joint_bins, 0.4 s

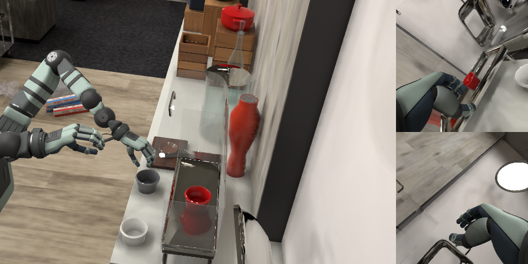R joints 148 48 96 118 70 29 -23, 479 -139 488, 85 20 -49, 50 1 87, 24, tips 13 21 105, 17 57 106, 3 58 105, -10 58 102. L joints 153 45 40 119 32 11 -38, 547 173 197, 36 -11 -93, -88 29 -38, 32, tips 12 -17 104, 18 -62 105, 4 -61 106, -10 -62 102. Torso joints 807. Camera 726 -1004 1155, -1 83 -56, 99 8 10

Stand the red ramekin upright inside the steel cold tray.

done
